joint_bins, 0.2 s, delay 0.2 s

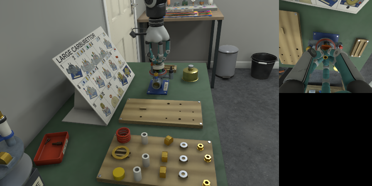R joints 16 40 83 0 57 105, 656 -171 137, 0 0 -100, -51 -86 0, 9, tips 0 -13 146, 11 -6 146, 9 9 146, -5 11 147, -12 -3 146. Torso joints 704. Base. Camera 298 615 492, 44 -74 -51, -88 -47 -7

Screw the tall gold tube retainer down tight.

128 129 127 128 128 123 16 128 124 130 132 126 130 132 131 130 126 133 130 123 127 130 128 128 128 128
